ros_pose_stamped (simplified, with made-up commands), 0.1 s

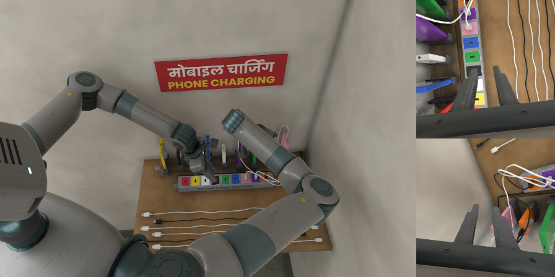R 701 -320 1063, 31 -57 -76, 20 82 -53, 28. L 575 -101 989, 17 -29 -94, -90 -44 -2, 32. Base. Camera -13 -384 1962, 59 29 -76, 38 -92 -6
right_pose: {position: {x: 0.7009, y: -0.3202, z: 1.0631}, orientation: {x: 0.051, y: 0.937, z: -0.295, w: 0.179}}
right_gripper: {position: 0.0283}
left_pose: {position: {x: 0.5746, y: -0.1014, z: 0.9895}, orientation: {x: 0.836, y: -0.523, z: 0.150, w: 0.079}}
left_gripper: {position: 0.0318}
base: {forward: 0.0000, left: 0.0000, turn_left: 0.000}

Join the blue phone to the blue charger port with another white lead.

right_pose: {position: {x: 0.6753, y: -0.3263, z: 1.0478}, orientation: {x: -0.101, y: 0.924, z: -0.344, w: 0.132}}
left_pose: {position: {x: 0.5391, y: -0.0632, z: 0.9884}, orientation: {x: 0.845, y: -0.529, z: 0.073, w: 0.034}}
